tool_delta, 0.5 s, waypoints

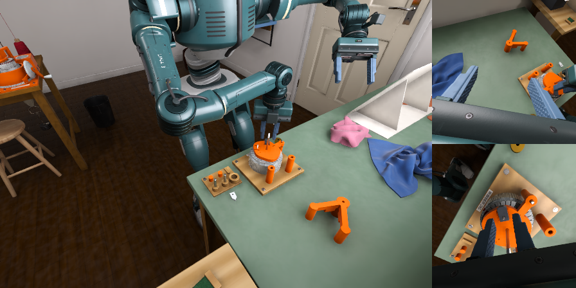R 161 455 566, 1 100 0, 98 0 -18, 27. L 400 284 607, -12 64 -76, -99 -1 15, 79. Base. Camera 570, -2 65 76, 100 3 0

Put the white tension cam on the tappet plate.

R454478441501500483503 L500500500500500500500 B500500500
